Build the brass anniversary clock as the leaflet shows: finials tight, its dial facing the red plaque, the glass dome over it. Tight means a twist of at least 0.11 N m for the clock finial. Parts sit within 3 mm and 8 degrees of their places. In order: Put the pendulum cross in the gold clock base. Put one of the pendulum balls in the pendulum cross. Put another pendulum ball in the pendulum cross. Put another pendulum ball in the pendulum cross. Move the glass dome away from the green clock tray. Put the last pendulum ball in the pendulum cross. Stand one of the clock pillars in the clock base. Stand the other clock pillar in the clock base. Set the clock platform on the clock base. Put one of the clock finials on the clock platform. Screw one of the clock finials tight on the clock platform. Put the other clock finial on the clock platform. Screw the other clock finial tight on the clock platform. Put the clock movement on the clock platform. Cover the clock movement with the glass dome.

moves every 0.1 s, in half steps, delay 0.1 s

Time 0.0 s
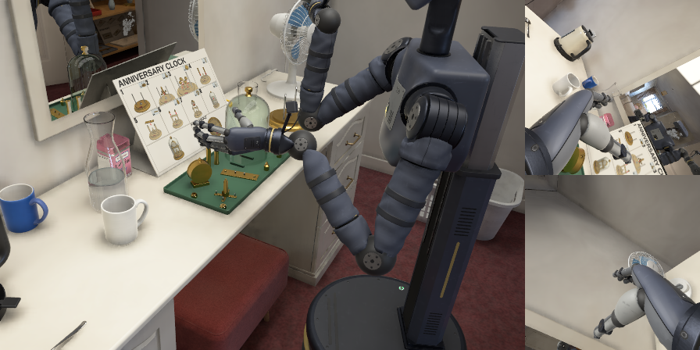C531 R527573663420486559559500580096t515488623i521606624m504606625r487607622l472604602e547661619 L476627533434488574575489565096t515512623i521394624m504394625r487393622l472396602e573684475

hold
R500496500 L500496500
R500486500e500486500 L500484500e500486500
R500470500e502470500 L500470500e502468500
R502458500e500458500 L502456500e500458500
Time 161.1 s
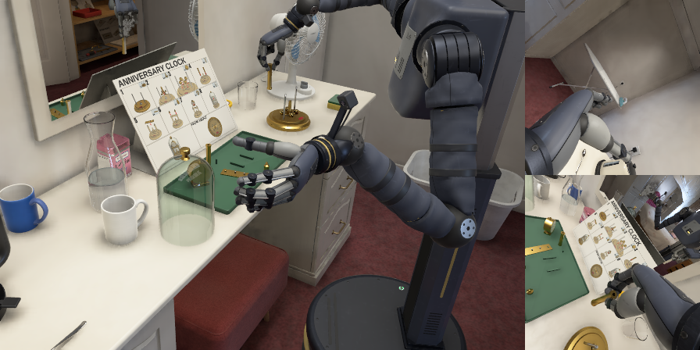C531 R515629649497600498401497485003t514538624i525557625m506555625r490543556l478542551e616574686 L494594418401488489490490599096t515512623i521394624m504394625r487393622l472396602e601646455

R560510591500496500500
R561516589500496500500
R559520585
R554520579500498500500
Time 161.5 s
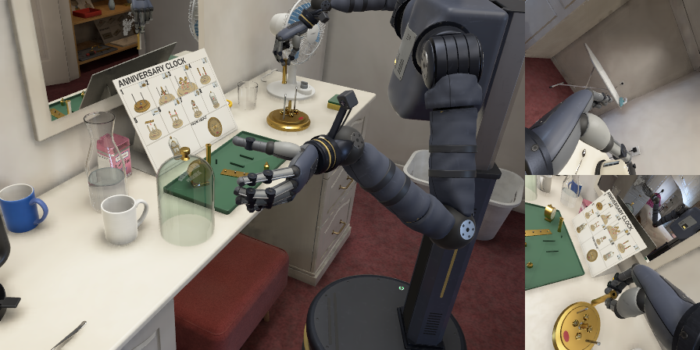C531 R530632671497600498402497482003t514538624i525557625m506555625r490543556l478542551e634577682 L494594418401488489490490599096t515512623i521394624m504394625r487393622l472396602e601647455

R545518566
R538518553502498500500e529514486
R525522536e519510492
R512522519t503516494i497489496
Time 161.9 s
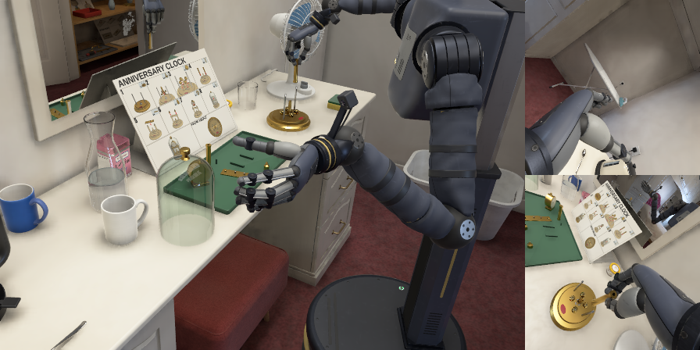C531 R538636682496600498402496481003t514538624i525557625m506555625r490543556l478542551e641579679 L494594418401488489490490599096t515512623i521394624m504394625r487393622l472396602e601646455

R505514508500500498500
hold
R500500498
R500500498
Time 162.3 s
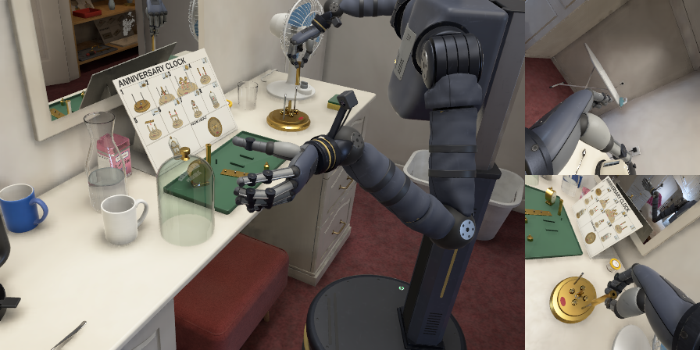C531 R539638684497600498402497481003t515538624i524557625m506555625r490543556l478542551e641579679 L494594418401488489490490599096t515512623i521394624m504394625r487393622l472396602e601647455

hold
hold
R500504498504500504500
R500506496507500509500
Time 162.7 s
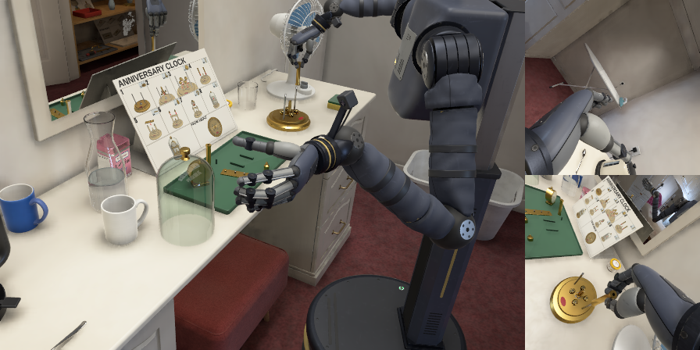C531 R539639684496600499402496481003t515538624i524557625m506555625r490543556l478542551e641579679 L494594418401488489490490599096t515512623i521394624m504394625r487393622l472396602e601647455

hold
hold
hold
hold
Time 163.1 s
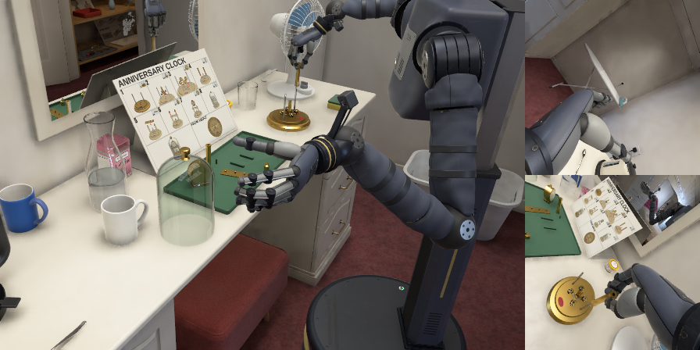C531 R539639683493600501402494481003t515538624i524557625m506555625r490543556l478542551e642579679 L494594418401488489490490599096t515512623i521394624m504394625r487393622l472396602e601647455

R500500500
R500502500
R500504500
R500506500
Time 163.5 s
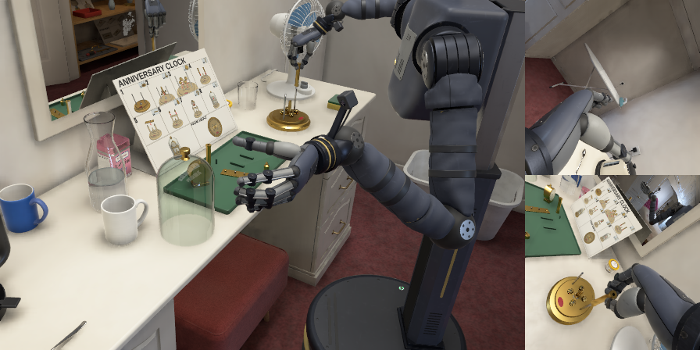C531 R539640683493600501402494481003t515538624i524557625m506555625r490543556l478542551e642579679 L494594418401488489490490599096t515512623i521394624m504394625r487393622l472396602e601647455

R500508500
R500510500
R500510500
R500508500
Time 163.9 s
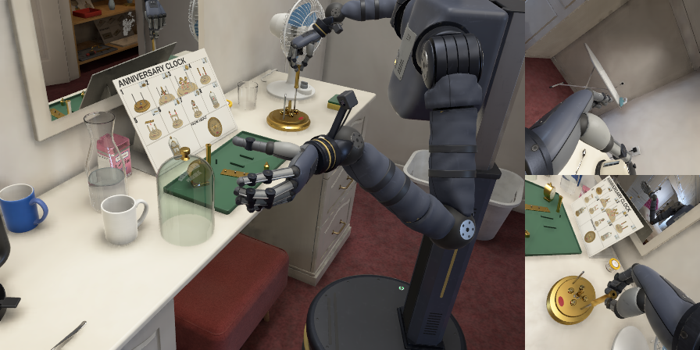C531 R539642683493600501402494481003t515538624i524557625m506555625r490543556l478542551e642579679 L494594418401488489490490599096t515512623i521394624m504394625r487393622l472396602e601647455

R500506500
hold
hold
hold
R500516500
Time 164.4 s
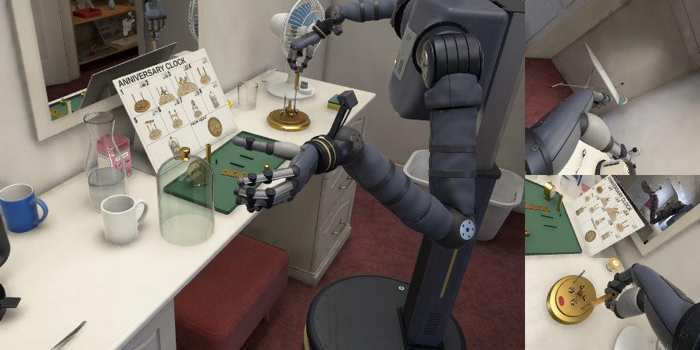C531 R539643683493600501402494481003t515538624i524557625m506555625r490543556l478542551e641579679 L494594418401488489490490599096t515512623i521394624m504394625r487393622l472396602e601647455

R500532500
R500542500
R500548500
R500550500e488506505
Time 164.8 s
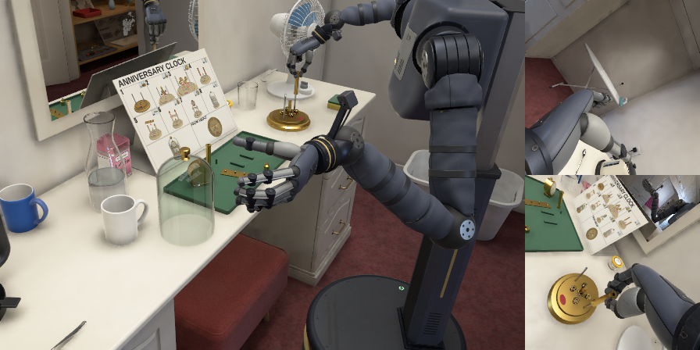C531 R538651683494600501402494481003t515538624i524557625m506555625r490543556l478542551e639578680 L494594418401488489490490599096t515512623i521394624m504394625r487393622l472396602e601647455

R500550500
R500546500
R502542500
R500534500
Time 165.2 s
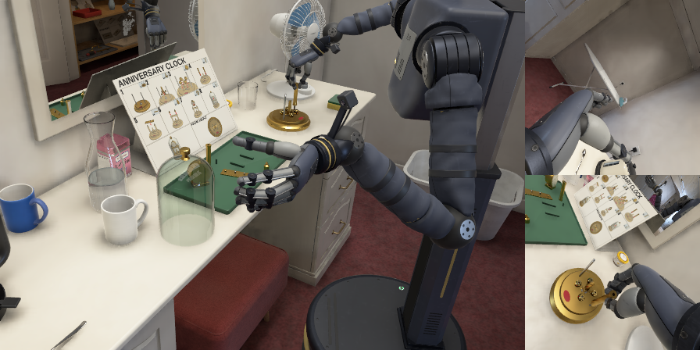C531 R538660684494600501402494481003t515538624i524557625m506555625r490543556l478542551e635579682 L494594418401488489490490599096t515512623i521394624m504394625r487393622l472396602e601647455

R500522500
R500510500
hold
hold
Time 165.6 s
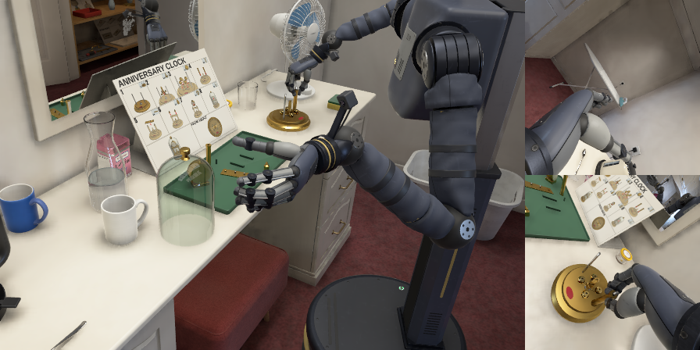C531 R538665684493600501402494481003t515538624i524557625m506555625r490543556l478542551e633579682 L494594418401488489490490599096t515512623i521394624m504394625r487393622l472396602e601647455

hold
Rt502512496i498491497m500494497
Rt501504499i499497499m500498499
Rt500499500i500501500m500501500
Rt500498500i500502500m500502500
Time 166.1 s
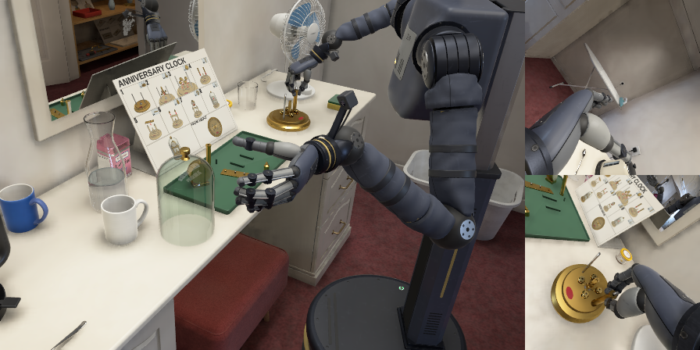C531 R538664684493600501402494481006t515536624i525558625m506556625r490543556l478542551e633579682 L494594418401488489490490599096t515512623i521394624m504394625r487393622l472396602e601647455

Rt500497500i500503500m500503500
Rt500496500i500504500m500504500
Rt500493500i499507500m500509500r500498504l500498504
Ri499505500m500507500r500499504l500499503
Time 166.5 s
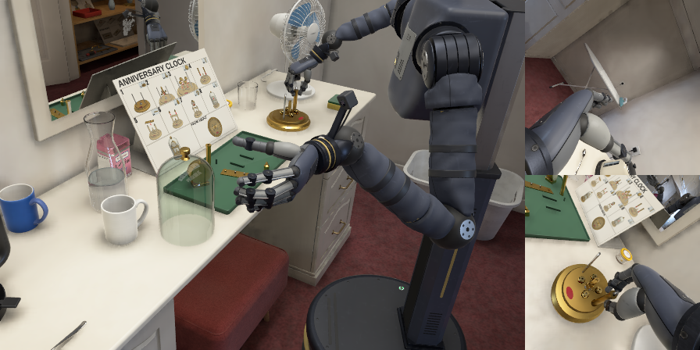C531 R538665684493600501402494481018t515531624i524564625m506563625r490542558l478541553e633579682 L494594418401488489490490599096t515512623i521394624m504394625r487393622l472396602e601647455

Rr500498507l501498506
Rl500500503
R500498496r500500504l500500503
R499492484r500500502l500500502
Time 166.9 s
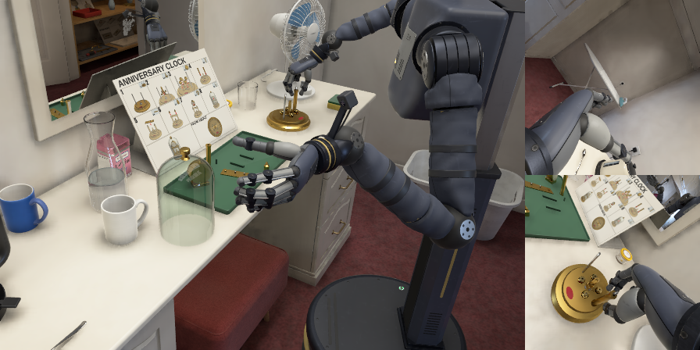C531 R538665683493600501402494481022t515528624i524566625m506565625r490541563l478540557e633579682 L494594418401488489490490599096t515512623i521394624m504394625r487393622l472396602e601647455

R496482472r500500502
R496474457
R496464450t500499500i500501500m500502500r500500502l501500501
R492448447
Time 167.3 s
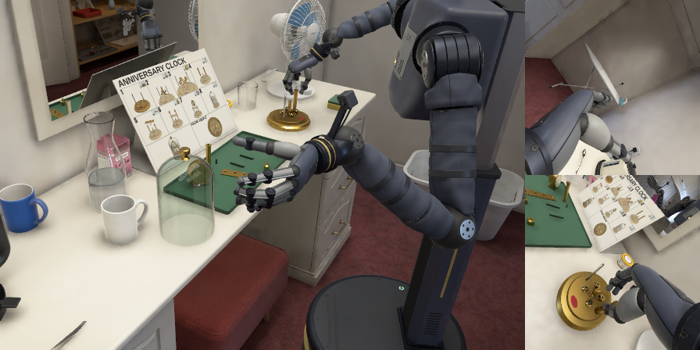C531 R538659675493600501402494481023t515528624i524566625m506566625r490541565l478540558e635577682 L494594418401488489490490599096t515512623i521394624m504394625r487393622l472396602e601647455

R486432447m500501500
R475428436500498500500t500499500l500499501
R462434425
R451450418498498498500
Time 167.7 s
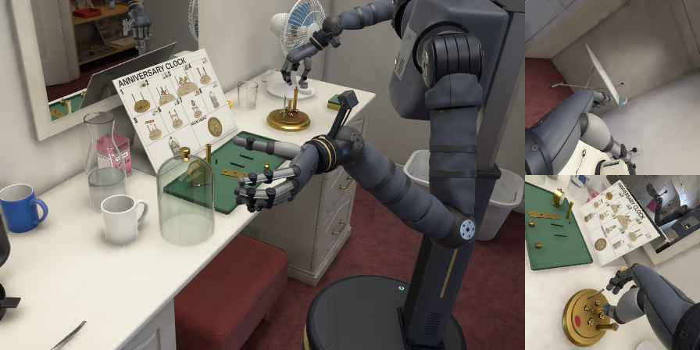C531 R532644661493600502402494480025t515527624i524566625m506567625r490541566l479539560e634576682 L494594418401488489490490599096t515512623i521394624m504394625r487393622l472396602e601647455

R443464413
R437476410498498498500
R437486410
R435496410500498498500
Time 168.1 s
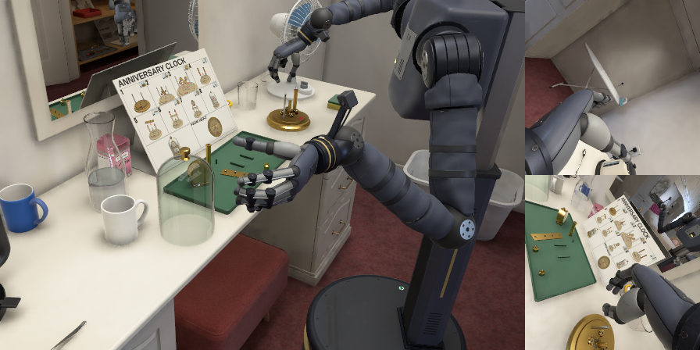C531 R518639640495600501402495479025t515527624i524566625m506567625r490541566l479539560e614575687 L494594418401488489490490599096t515512623i521394624m504394625r487393622l472396602e601647455

R433502410
R433508412498498498500e369482487 Le500500500
R433512412
R431514414500498500500
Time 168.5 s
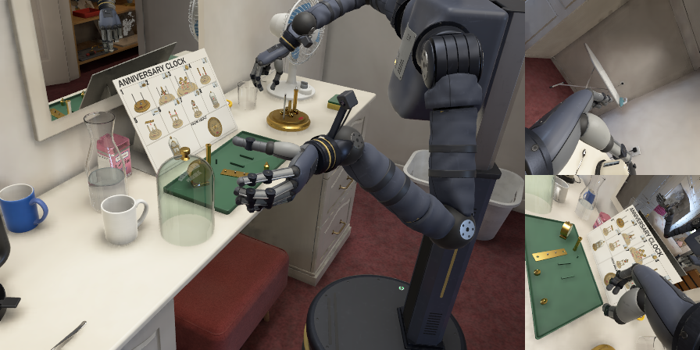C531 R505640623497600500403497477025t515527624i524566625m506567625r490541566l479539560e585571684 L494594418401488489490490599096t515512623i521394624m504394625r487393622l472396602e601647455

R433520414500498498500
R433522416
R433526418498498500500e397510439
R433528418498498500500e405510432
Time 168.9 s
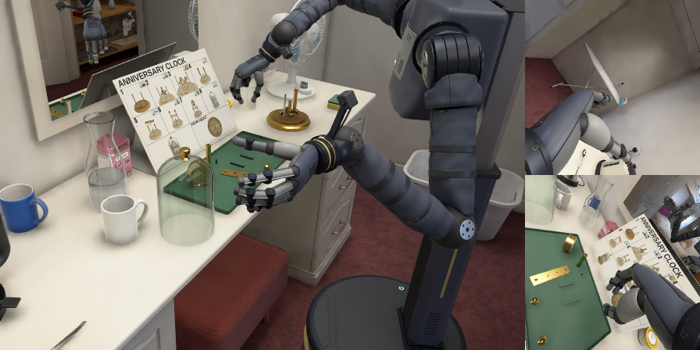C531 R490645605498600500403498476025t515527624i524566625m506567625r490541566l479539560e561573673 L494594418401488489490490599096t515512623i521394624m504394625r487393622l472396602e601647455

R435530420500498498500
R437534420
R438536425
R445534435
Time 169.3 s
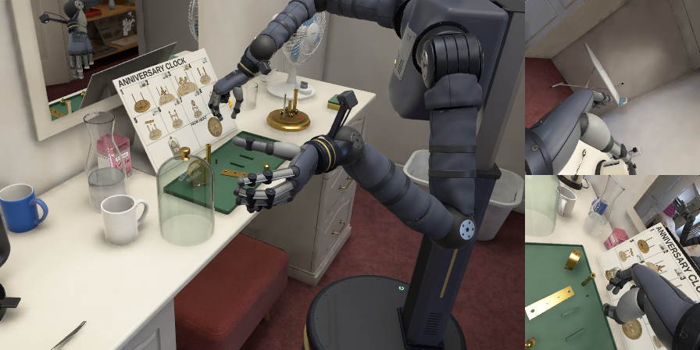C531 R476653587500600500403500475025t515527624i524566625m506567625r490541566l479539560e543577657 L494594418401488489490490599096t515512623i521394624m504394625r487393622l472396602e601647455

R454532446498500500500e457522438
R465530459e468516449
R474524472
R487512487
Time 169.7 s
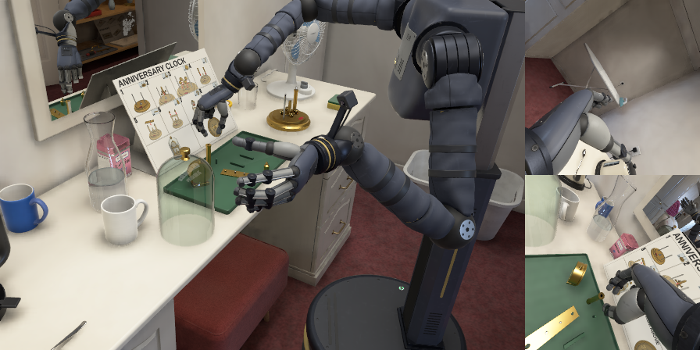C531 R468659577500600500403500475025t515527624i524566625m506567625r490541566l479539560e536581645 L494594418401488489490490599096t515512623i521394624m504394625r487393622l472396602e601646455

R496504496
R500500500
hold
R500502502
R500516502
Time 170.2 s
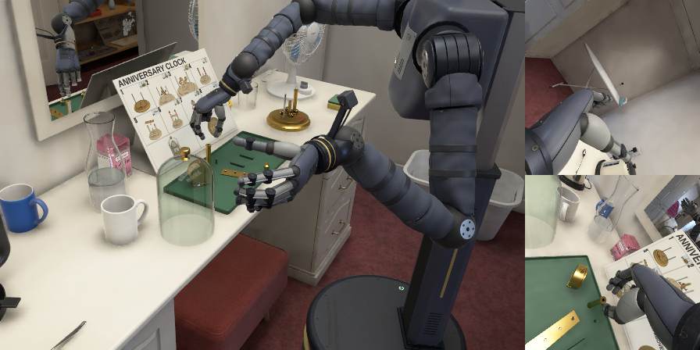C531 R467659577500600499403500475025t515527624i524566625m506567625r490541566l479539560e535582645 L494594418401488489490490599096t515512623i521394624m504394625r487393622l472396602e601646455

R500532502502500500500
R500540502
R500540500
R500530500
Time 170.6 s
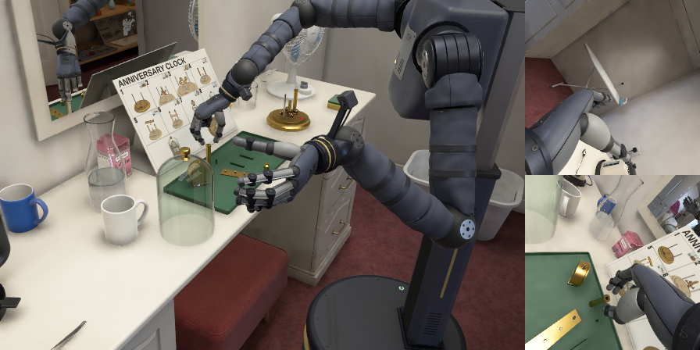C531 R467666577500600500403500475025t515527624i524566625m506567625r490541566l479539560e535587643 L494594418401488489490490599096t515512623i521394624m504394625r487393622l472396602e601646455

R500522500
R500512502
hold
hold
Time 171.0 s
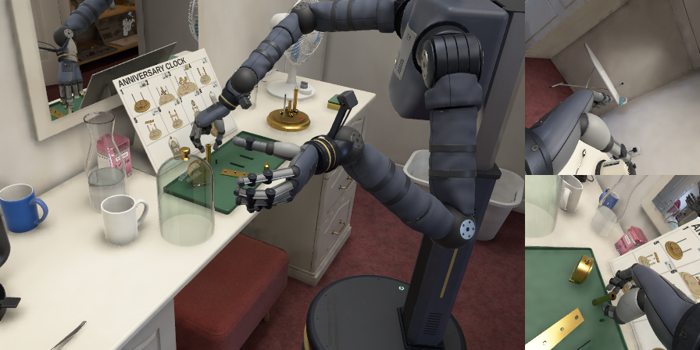C531 R467670577500600500403500475025t515527624i524566625m506567625r490541566l479539560e535589642 L494594418401488489490490599096t515512623i521394624m504394625r487393622l472396602e601646455

Rt500504500i500496500m500496500
Ri500495500m500495500
R500500500t500504500m500495500
Rt500504500i500495500m500495500
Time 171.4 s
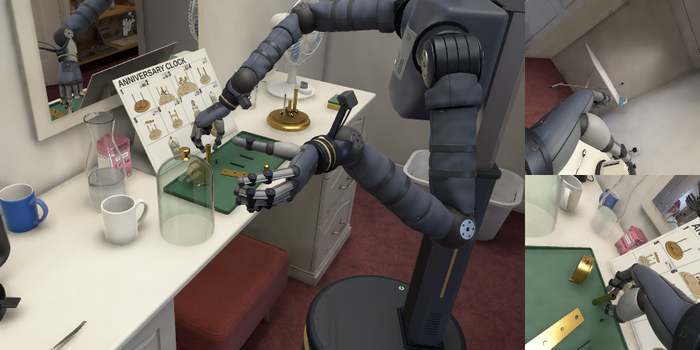C531 R467670577500600500403500475017t515530624i524562625m506562625r490541566l479539560e535589642 L494594418401488489490490599096t515512623i521394624m504394625r487393622l472396602e601646455

Ri500495500m500495500
Rt500503500i500495500m500495500
Rt500504500i500495500m500495500
Rt500504500i500495500m500495500
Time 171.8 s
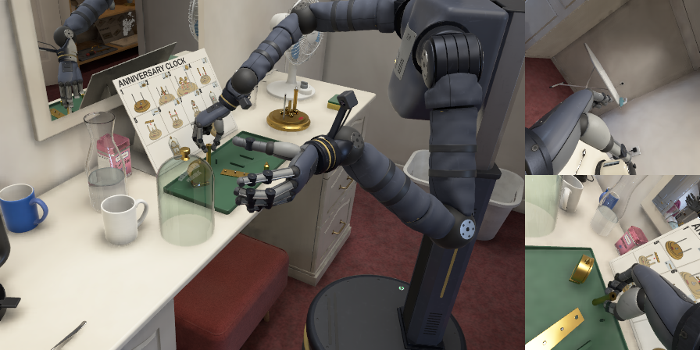C531 R467670577500600500403500475008t515534624i524557626m506556626r490541566l479539560e535589642 L494594418401488489490490599096t515512623i521394624m504394625r487393622l472396602e601646455

Rt500499500i500500499m500497500
Rt501504499i499497499m500499499r500500499l500500499
Rt501509497i499496498m500498498r500500497l500500498
Rt501510497l501500497
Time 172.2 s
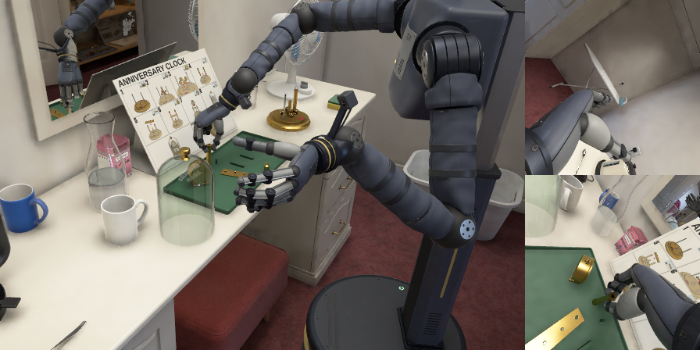C531 R467671577500600500403500475006t515535624i524556626m506555625r490541565l478539558e535589642 L494594418401488489490490599096t515512623i521394624m504394625r487393622l472396602e601646455

Rt501507498r500500497
Rt501507498i499495499r500500497l501501497
Rt502512496i498493497m500495497r500500497
Rt502514495i498492497m499494497r500500497l500500498
